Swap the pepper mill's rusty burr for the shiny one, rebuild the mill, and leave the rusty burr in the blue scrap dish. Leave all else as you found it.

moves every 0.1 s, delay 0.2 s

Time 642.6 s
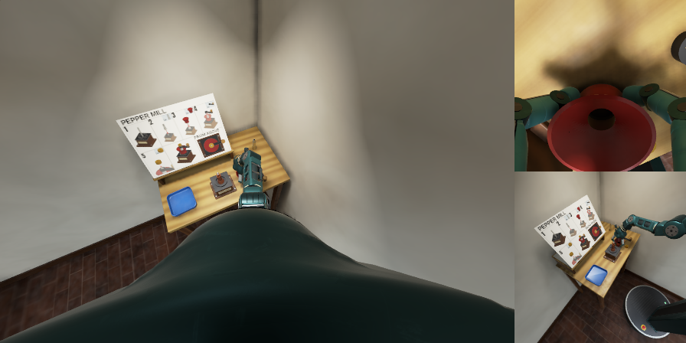C559 R480714371500600500574500433052t500467653i531518653m469518652e496632298

Rt500493500i505503500m495503500
Rt500488500i509505500m490506500
Rt500484500i513507500m487508500
Rt500484500i513508500m486508500
Ri509505500m492505500
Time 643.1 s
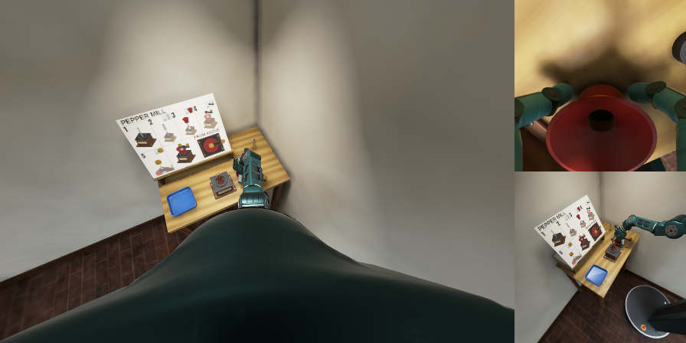C559 R480714371500600500574500433068t500458653i537521653m463521652e496632298

hold
hold
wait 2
R500498499
R500494500
R500485500
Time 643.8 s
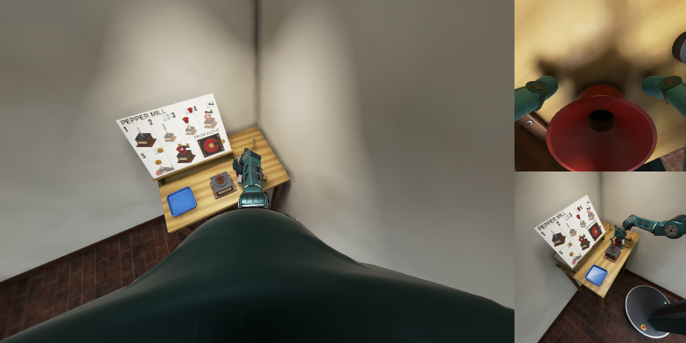C559 R480714371500600500574500433093t500445653i547527653m453527652e496632298

R500475500
R500470500
R500471500
R500482500
hold
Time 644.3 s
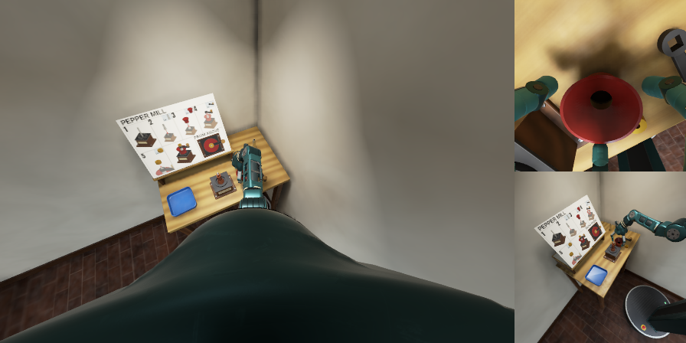C559 R480703371500600500574500433093t500445653i547527653m453527652e496634294

R500500500
hold
hold
hold
R493490495504498501500t500505500i495497500m505497500
R485480490507496502500t500511500i491495500m510494500
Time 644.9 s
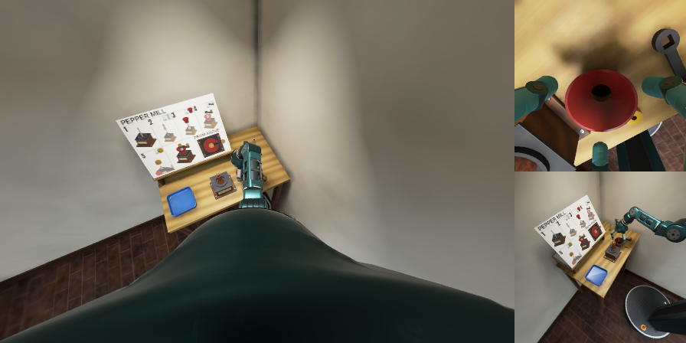C559 R480700371500600500574500433093t500445653i547527653m453527652e496635294

R478472485511493502500t500512500i490494500m510494500
R474469483514490503500t500512500i490494500m510494500
R473469482516489504500t500512500i489494500m510494500
R474471483516489504500t500512500i489494500m510494500
R474472483516489504500t500503499i497498499m503498499
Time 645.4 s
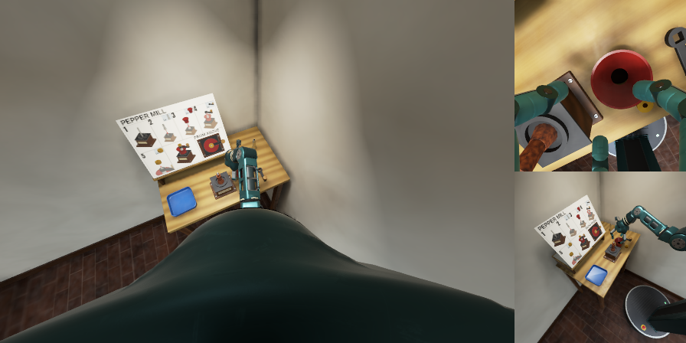C559 R470688365495598517581514443067t500459653i537521653m464521653e494642278

R473474483515489504500t500507498i491495497m509495497
R472479483514490504500t500503500i497498500m503498500
R473486484512492503500t500505499i495497499m505497499
R481501488508494502500t500499501i501501501m498501501
R489516493505496502500t500502500i498499500m502499500
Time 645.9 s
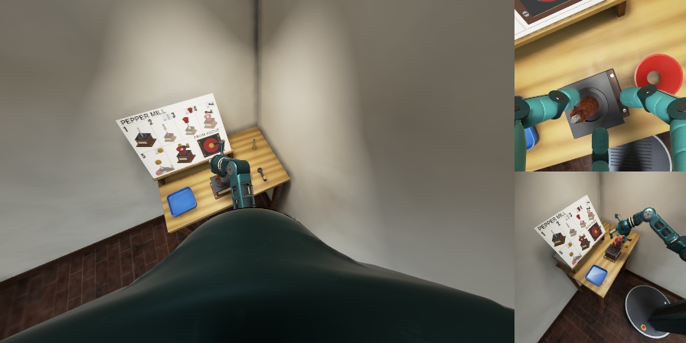C559 R457676358485591539588531463044t500469652i526515651m474515651e494645266

R496530497t500506499i492495498m508495498
R499535500t500501500i498499500m502499500
R500530500500500500500t500498501i502501501m498501501
R500520500t500496501
R500510500
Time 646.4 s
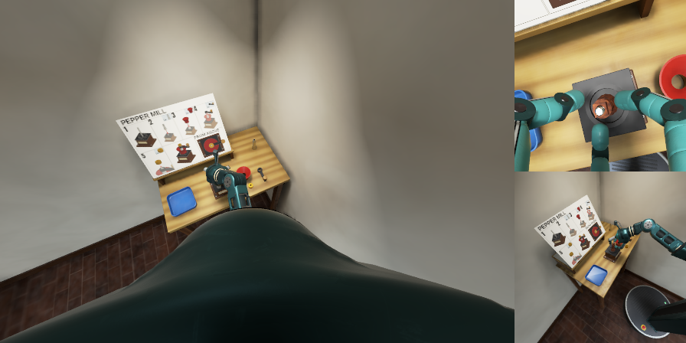C559 R452684355480587546589536472033t500474651i521512651m479512651e495646259

hold
hold
hold
Rt500505500i496498500m504498500
R500500500
Rt500505500i496497500
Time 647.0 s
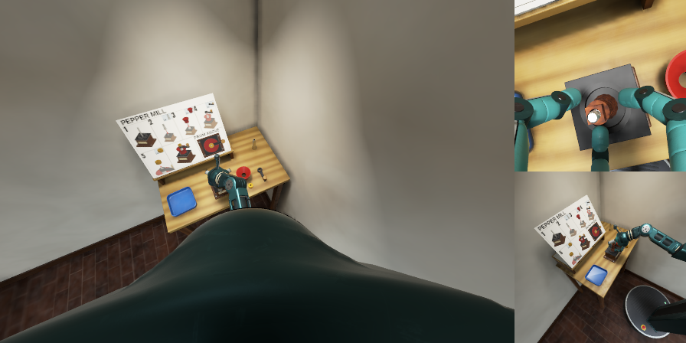C559 R452690355480587546589536472043t500470652i525515652m474515652e495647259

Rt500505500i496497500m504498500
Rt500505500i496497500m504498500
Rt500505500i496497500m504498500
Rt500505500i495497500m504498500
Rt500505500i495497500m504498500
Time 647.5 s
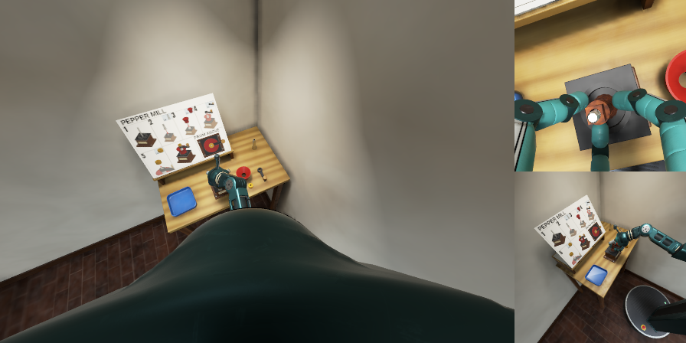C559 R452690355480587546589536472028t500478652i519511653m480511652e495647259

Rt500505500i495497500m504498500
Rt500499500i499500500m504498500
Rt500501499i498499499m501500500
Rt500507497i491495495m507496496
Rt500513494i484491491m513493492
Rt500515493i481489489m517490490
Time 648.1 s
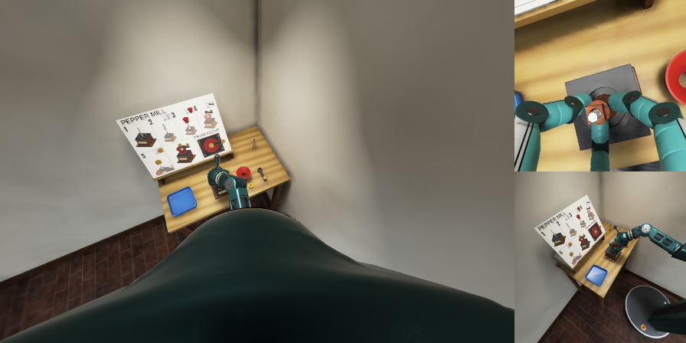C559 R452690355480587546589536472020t500482653i516509653m484509653e495647259

R500494500
R500482500
R500471500
R501464500
R500461500
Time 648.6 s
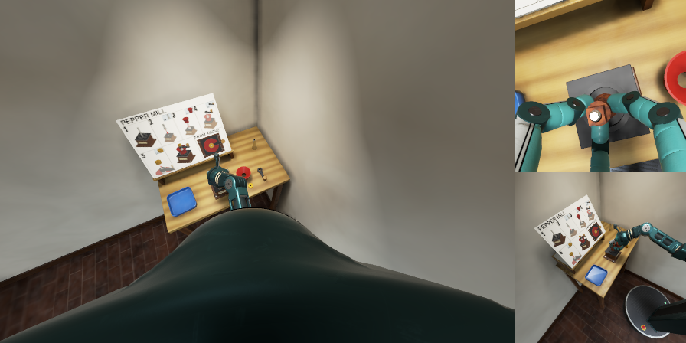C559 R452686354480587545589535471016t500484652i515508652m485508652e495646259

R500461501
R500466501
R500473501
R494482499500499500500
R484490494499497499500i481489489m514493492
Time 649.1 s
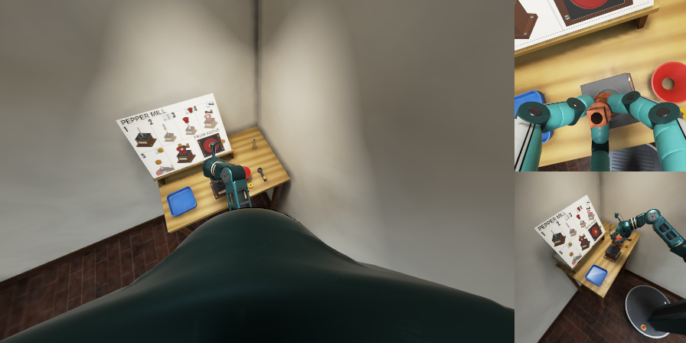C559 R452669354480587545589535471016t500485652i515508652m486508652e494646263

R472494488499494499500
R460495483498491498500
R453496481497488498500
R450497480496487497500
R451497480495486497500
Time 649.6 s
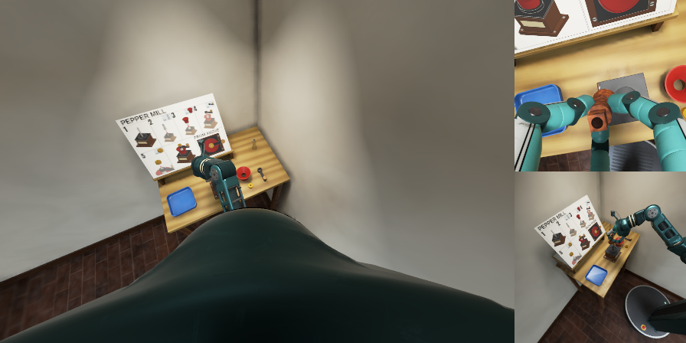C559 R439662349478588542592533480015t500485652i515508652m487508651e490645267

R451497480495485498500
R451497480496486498500
R452497480496487498500
R458497482497490498500i481488488m514493492
R467498486498493499500i481488488m514494492
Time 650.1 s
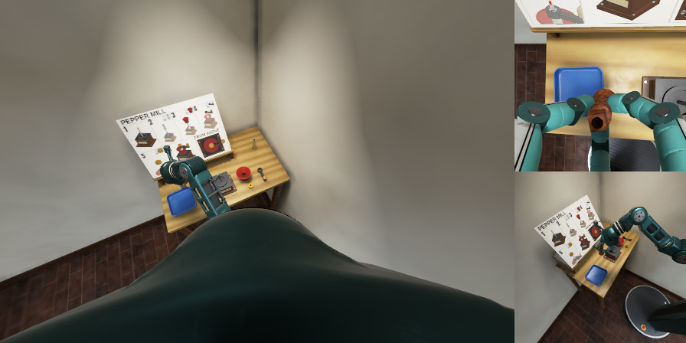C559 R415662340474592530596528499015t500485652i515508652m487507651e481642273

R479499491499496500500i481488489m514494493
R492499496i481488489m514494493
Ri481488489m514494493
R501499500t501512494i481488488m514494492
Rt501512494i481487488m514494492
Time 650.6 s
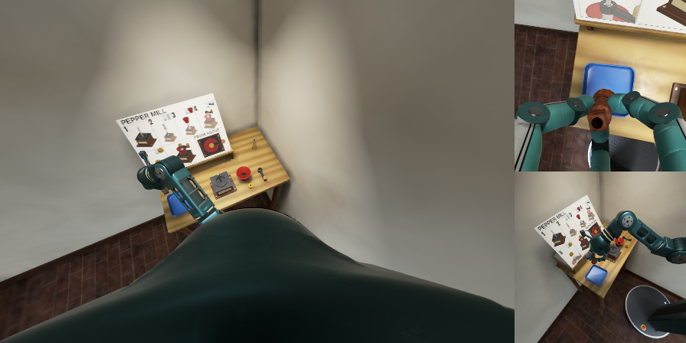C559 R401661333473593524596525509015t500485652i515508652m487508651e473639276

R500501500t501512494i481487488m514494492
R500506500t501512494i482487488m514494493e500506501
R500513500t501512494i482487489m514494493e500514501
R501520500t501512494i482487488m514494493e500520501
R500524500t501512494i481487488m514494493e501522500
